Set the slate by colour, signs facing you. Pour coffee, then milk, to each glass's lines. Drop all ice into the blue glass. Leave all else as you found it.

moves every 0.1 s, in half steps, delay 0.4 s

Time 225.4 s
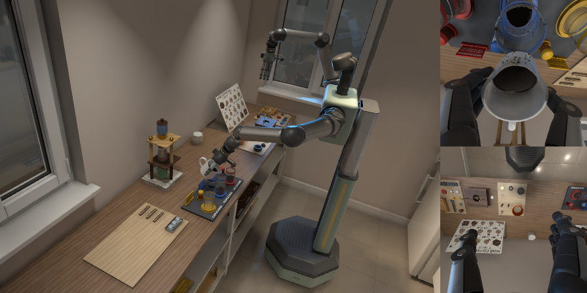C531 R591663755501600500466500406126t500425645i523574647m500574647r477574647e667600752 L508758613455588518462500408080t500551645i523458646m500453647r477460647e597668558

hold
hold
hold
hold
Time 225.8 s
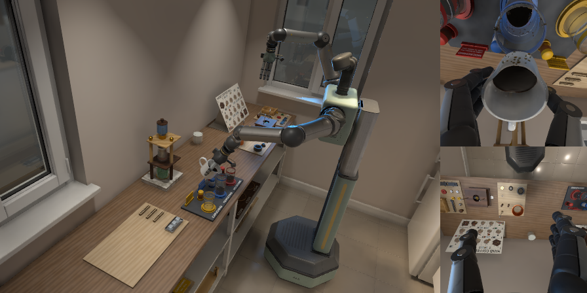C531 R591663755501600500466500406126t500425645i523574647m500574647r477574647e667600752 L508758613455588518462500408080t500551645i523458646m500453647r477460647e597668558

hold
hold
hold
hold
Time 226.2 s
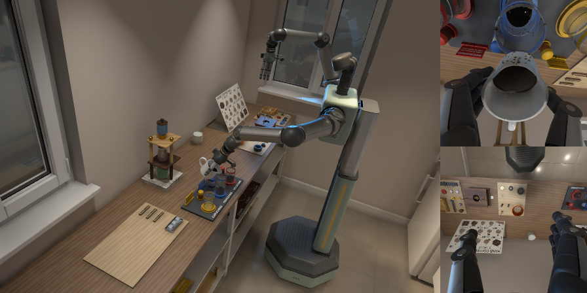C531 R591663755501600500466500406126t500425645i523574647m500574647r477574647e667600752 L508758613455588518462500408080t500551645i523458646m500453647r477460647e597668558

hold
hold
hold
hold
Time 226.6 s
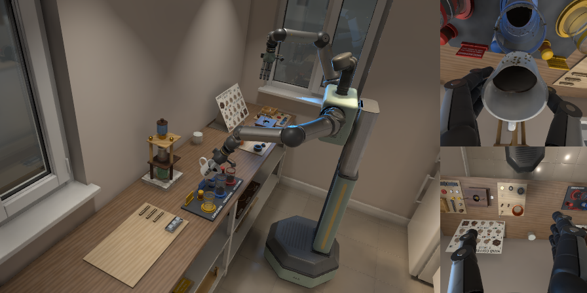C531 R591663755501600500466500406126t500425645i523574647m500574647r477574647e667600752 L508758613455588518462500408080t500551645i523458646m500453647r477460647e597668558

hold
hold
hold
hold
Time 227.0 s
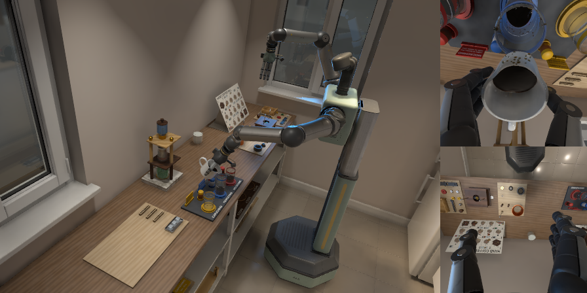C531 R591663755501600500466500406126t500425645i523574647m500574647r477574647e667600752 L508758613455588518462500408080t500551645i523458646m500453647r477460647e597668558

hold
hold
hold
hold
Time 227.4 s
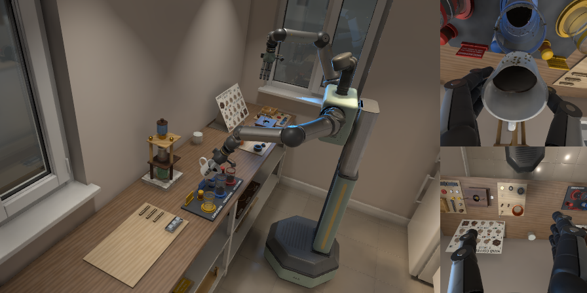C531 R591663755501600500466500406126t500425645i523574647m500574647r477574647e667600752 L508758613455588518462500408080t500551645i523458646m500453647r477460647e597668558

hold
hold
hold
hold
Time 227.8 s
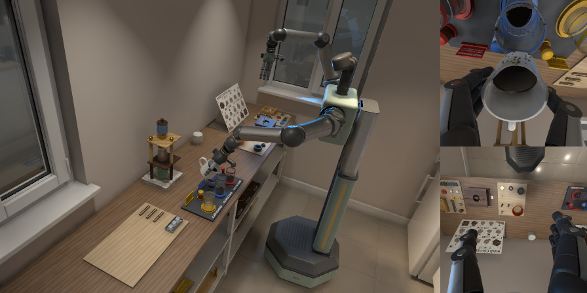C531 R591663755501600500466500406126t500425645i523574647m500574647r477574647e667600752 L508758613455588518462500408080t500551645i523458646m500453647r477460647e597668558

hold
hold
hold
hold
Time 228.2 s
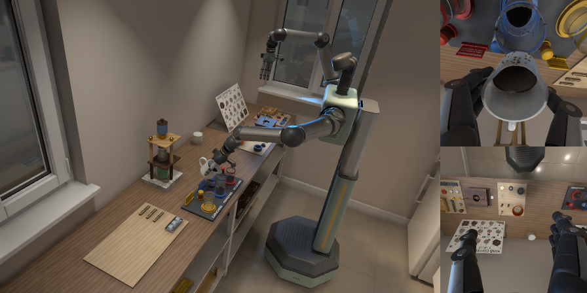C531 R591663755501600500466500406126t500425645i523574647m500574647r477574647e667600752 L508758613455588518462500408080t500551645i523458646m500453647r477460647e597668558

hold
hold
hold
hold
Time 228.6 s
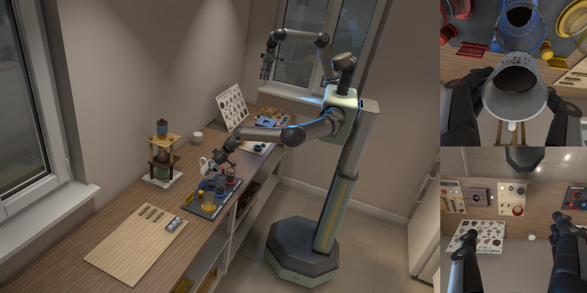C531 R591663755501600500466500406126t500425645i523574647m500574647r477574647e667600752 L508758613455588518462500408080t500551645i523458646m500453647r477460647e597668558

hold
hold
hold
hold
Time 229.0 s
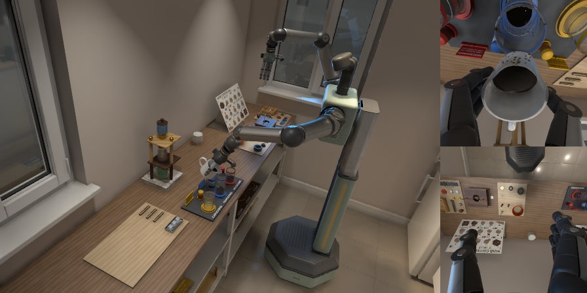C531 R591663755501600500466500406126t500425645i523574647m500574647r477574647e667600752 L508758613455588518462500408080t500551645i523458646m500453647r477460647e597668558

hold
hold
hold
hold
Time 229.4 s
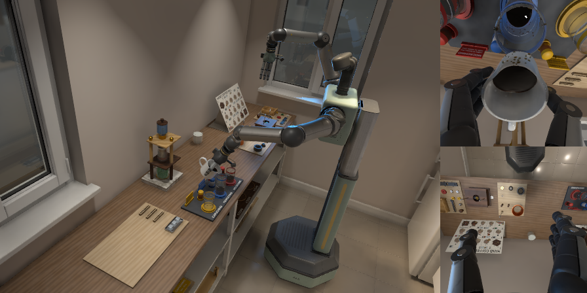C531 R591663755501600500466500406126t500425645i523574647m500574647r477574647e667600752 L508758613455588518462500408080t500551645i523458646m500453647r477460647e597668558

hold
hold
hold
hold
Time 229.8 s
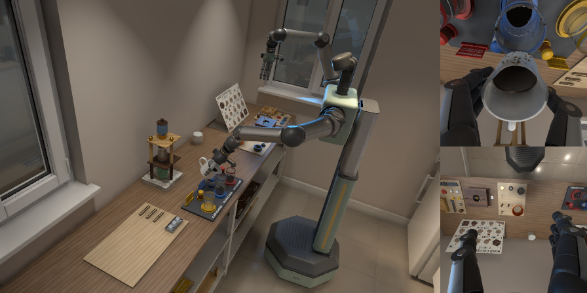C531 R591663755501600500466500406126t500425645i523574647m500574647r477574647e667600752 L508758613455588518462500408080t500551645i523458646m500453647r477460647e597668558

hold
hold
hold
hold
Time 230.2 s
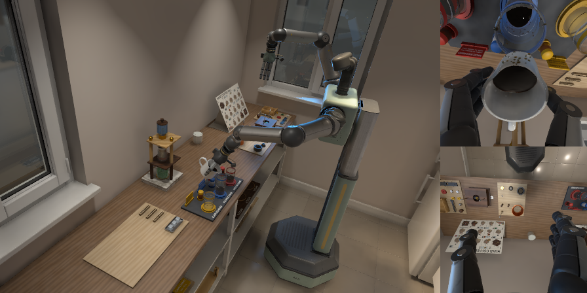C531 R591663755501600500466500406126t500425645i523574647m500574647r477574647e667600752 L508758613455588518462500408080t500551645i523458646m500453647r477460647e597668558

hold
hold
hold
hold
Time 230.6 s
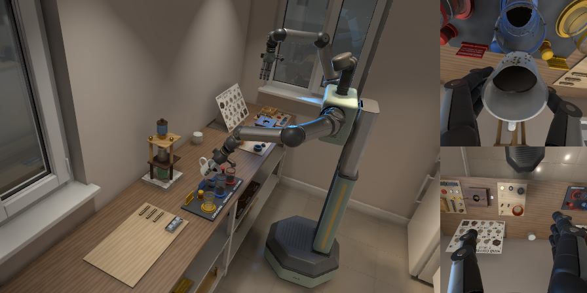C531 R591663755501600500466500406126t500425645i523574647m500574647r477574647e667600752 L508758613455588518462500408080t500551645i523458646m500453647r477460647e597668558

hold
hold
hold
hold
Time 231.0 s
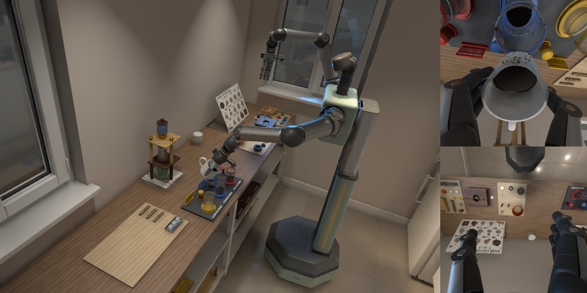C531 R591663755501600500466500406126t500425645i523574647m500574647r477574647e667600752 L508758613455588518462500408080t500551645i523458646m500453647r477460647e597668558

hold
hold
hold
hold
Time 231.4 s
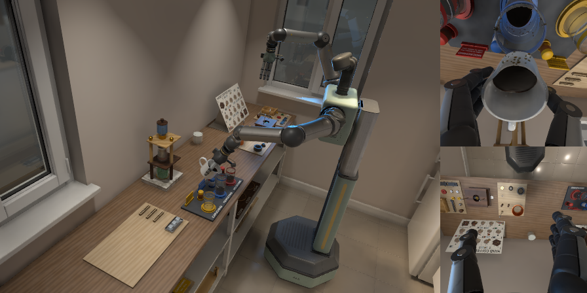C531 R591663755501600500466500406126t500425645i523574647m500574647r477574647e667600752 L508758613455588518462500408080t500551645i523458646m500453647r477460647e597668558

hold
hold
hold
L500490496500498500500
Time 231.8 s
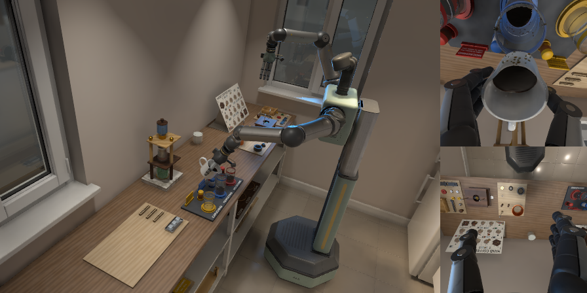C531 R591663755501600500466500406126t500425645i523574647m500574647r477574647e667600752 L508758613455588518462500408080t500551645i523458646m500453647r477460647e597668558

L498486490500496500500
L492482475500492500500
L486482460500486500500
L479484444500480500500
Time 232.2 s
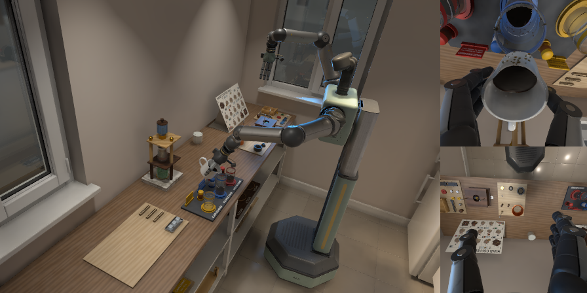C531 R591663755501600500466500406126t500425645i523574647m500574647r477574647e667600752 L508758613455588518462500408080t500551645i523458646m500453647r477460647e597668558

L472490431500476500500
L468498420498472501500t500470497r500517497
L464506417499472503500e489502511
L466516421499474503500e484508515
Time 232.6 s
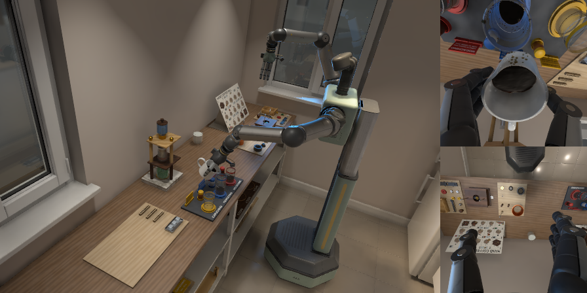C531 R591663755501600500466500406126t500425645i523574647m500574647r477574647e667600752 L504756607454588515470500405080t500551645i523458646m500453647r477460647e598668557

L468522427498474501500e482522518
L478526442500478500500
L484524457501484502500
L491514473499492503500
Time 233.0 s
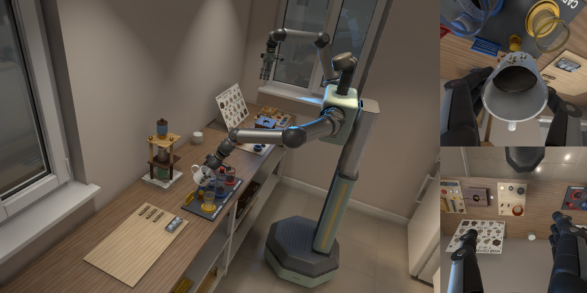C531 R591663755501600500466500406126t500425645i523574647m500574647r477574647e667599753 L496757589452588505489500401080t500551645i523458646m500453647r477460647e597669558

L498508486498496501500
L500500496
hold
hold
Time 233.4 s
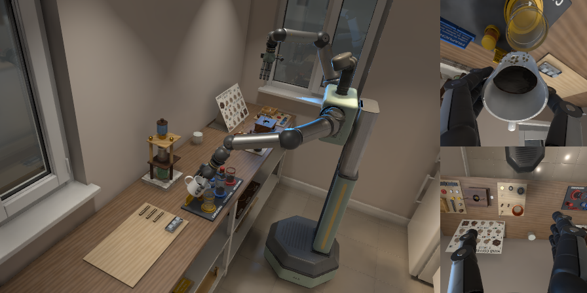C531 R591663755501600500466500406126t500425645i523574647m500574647r477574647e667600753 L491764577452588498504500400080t500551645i523458646m500453647r477460647e594673560

hold
hold
hold
hold
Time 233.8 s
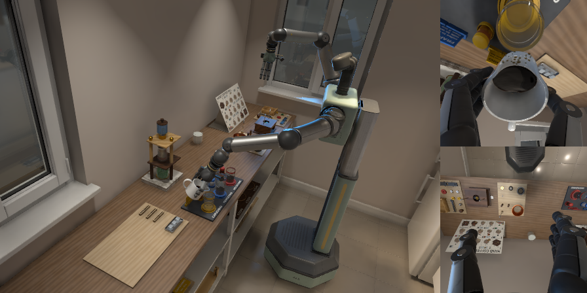C531 R591663755501600500466500406126t500425645i523574647m500574647r477574647e667600753 L490765575452588498505500400080t500551645i523458646m500453647r477460647e594674561

hold
hold
hold
hold
